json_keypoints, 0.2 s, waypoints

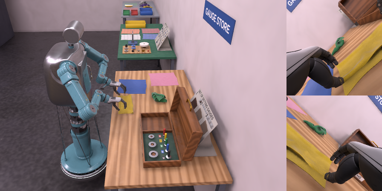R 394 -130 47, 41 0 -91, 91 1 41, 38, tips 15 20 125, 24 73 126, 7 74 125. L 390 104 45, 41 -1 -91, -91 3 -41, 38, tips 15 -20 124, 24 -74 125, 7 -74 126. Base. Camera 470 -1682 1143, 5 84 -53, 100 -6 0
{"right": {"points": [345.0, -130.5, 156.2, 367.1, -130.5, 34.7, 420.5, -129.9, 58.4], "thumb": [14.7, 20.2, 124.6], "index": [23.9, 73.4, 125.9], "middle": [6.5, 73.8, 125.3]}, "left": {"points": [340.9, 105.3, 154.7, 363.5, 104.9, 33.3, 416.7, 102.9, 57.2], "thumb": [14.8, -20.4, 124.4], "index": [24.0, -73.5, 125.3], "middle": [6.7, -73.9, 125.6]}, "base": [0.0, 0.0, 0.000]}

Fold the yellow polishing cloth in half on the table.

{"right": {"points": [350.2, -147.9, 174.3, 365.1, -148.2, 51.5, 420.9, -141.4, 73.0], "thumb": [14.8, 19.1, 124.7], "index": [23.8, 74.1, 125.9], "middle": [6.5, 74.5, 125.3]}, "left": {"points": [348.0, 121.8, 174.1, 362.4, 121.6, 51.3, 417.8, 113.5, 72.4], "thumb": [14.9, -19.7, 124.4], "index": [24.0, -74.0, 125.3], "middle": [6.6, -74.6, 125.5]}, "base": [-0.1, 0.0, 0.000]}
